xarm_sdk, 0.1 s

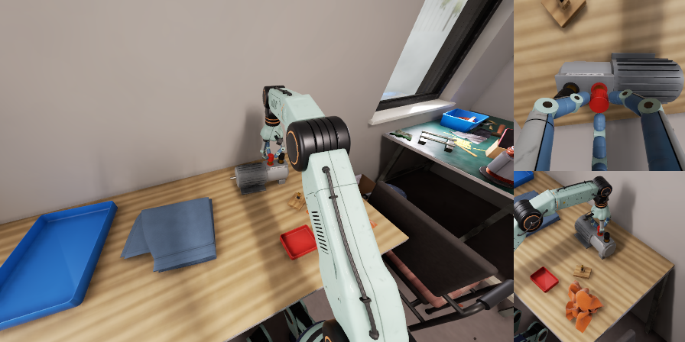R 557 -246 165, 0 0 -100, 75 66 0, 32, tips 0 -24 146, 21 12 147, -21 12 147. Base. Head -34 40. Camera 54 163 608, 64 -42 -64, -55 -83 0
arm.set_servo_cartesian([557.2, -246.1, 164.9, -179.9, -0.2, 131.1])
arm.set_gripper_position(193)
arm.move_thumb(0.0, -23.8, 146.5)
arm.move_index(21.0, 11.7, 146.8)
arm.move_middle(-21.1, 12.5, 146.5)
base.move(0.0, 0.0, 0.0)
head.move(-33.6, 40.0)

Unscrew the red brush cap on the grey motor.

arm.set_servo_cartesian([557.2, -246.0, 164.9, -179.9, -0.2, 101.6])
arm.move_thumb(0.0, -23.9, 146.4)
arm.move_index(20.7, 12.6, 146.8)
arm.move_middle(-21.3, 12.5, 146.5)
